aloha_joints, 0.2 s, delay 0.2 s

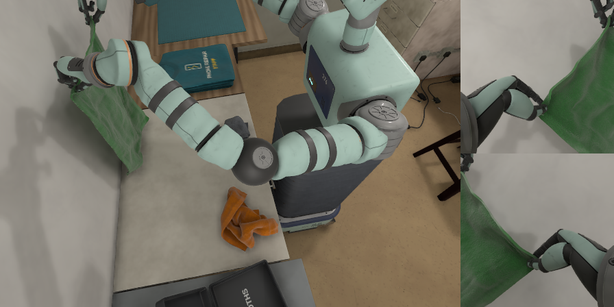R joints 106 63 -73 70 89 -45 38, 721 -222 1273, 54 14 -83, 80 21 55, 0, tips 13 32 105, 14 43 105, 5 37 53. L joints 101 36 -50 62 69 -62 48, 721 39 1273, 52 -19 -83, -78 29 -56, 0, tips 15 -34 103, 14 -48 105, 5 -38 52. Torso joints 248. Base. Camera 426 501 1648, -4 -51 -86, -98 17 -5
[1.766, 0.636, -0.875, 1.088, 1.213, -1.076, 0.844, 0.00, 0.015, -0.034, 0.103, 0.014, -0.048, 0.105, 0.005, -0.038, 0.052, 1.852, 1.099, -1.282, 1.214, 1.561, -0.788, 0.671, 0.00, 0.013, 0.032, 0.105, 0.014, 0.043, 0.105, 0.005, 0.037, 0.053, 0.248, 0.000, 0.000, 0.000]

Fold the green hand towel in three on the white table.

[1.730, 0.697, -0.884, 1.268, 1.252, -1.210, 0.980, 0.00, 0.014, -0.043, 0.100, 0.016, -0.036, 0.100, 0.005, -0.038, 0.052, 1.869, 1.186, -1.334, 1.381, 1.564, -0.841, 0.791, 0.00, 0.014, 0.048, 0.099, 0.017, 0.028, 0.099, 0.005, 0.037, 0.053, 0.249, 0.000, 0.000, 0.000]
